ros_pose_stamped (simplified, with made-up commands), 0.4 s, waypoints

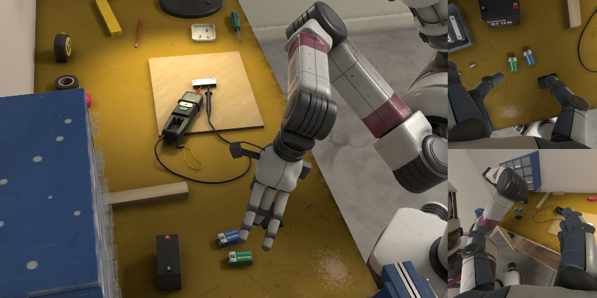R 455 -30 322, 11 97 -23, 97 -15 -18, 126, tips 0 -75 145, 23 74 147, 0 74 147, -23 74 147. L 400 534 138, 30 16 -94, 47 -88 0, 74, tips 0 51 145, 23 -103 129, 0 -41 147, -23 -103 129. Camera 16 1252 982, 40 -64 -66, -84 -54 1
right_pose: {position: {x: 0.4552, y: -0.0300, z: 0.3219}, orientation: {x: -0.631, y: -0.466, z: -0.421, w: 0.455}}
right_gripper: {position: 0.1261}
right_thumb: {thumb_x: 0.0000, thumb_y: -0.0753, thumb_z: 0.1451}
right_index: {index_x: 0.0230, index_y: 0.0736, index_z: 0.1467}
right_middle: {middle_x: 0.0000, middle_y: 0.0736, middle_z: 0.1467}
right_ring: {ring_x: -0.0230, ring_y: 0.0736, ring_z: 0.1467}
left_pose: {position: {x: 0.3998, y: 0.5340, z: 0.1385}, orientation: {x: -0.955, y: -0.240, z: -0.170, w: 0.041}}
left_gripper: {position: 0.0742}
left_thumb: {thumb_x: 0.0000, thumb_y: 0.0511, thumb_z: 0.1449}
left_index: {index_x: 0.0230, index_y: -0.1025, index_z: 0.1290}
left_middle: {middle_x: 0.0000, middle_y: -0.0409, middle_z: 0.1467}
left_ring: {ring_x: -0.0230, ring_y: -0.1025, ring_z: 0.1290}

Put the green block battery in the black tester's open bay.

right_pose: {position: {x: 0.4555, y: -0.0302, z: 0.3219}, orientation: {x: -0.631, y: -0.466, z: -0.421, w: 0.455}}
left_pose: {position: {x: 0.3841, y: 0.5488, z: 0.0724}, orientation: {x: -0.914, y: -0.327, z: -0.228, w: 0.079}}
left_gripper: {position: 0.0583}
left_thumb: {thumb_x: 0.0000, thumb_y: 0.0426, thumb_z: 0.1451}
left_index: {index_x: 0.0230, index_y: -0.1028, index_z: 0.1288}
left_middle: {middle_x: 0.0000, middle_y: -0.0345, middle_z: 0.1462}
left_ring: {ring_x: -0.0230, ring_y: -0.1028, ring_z: 0.1288}
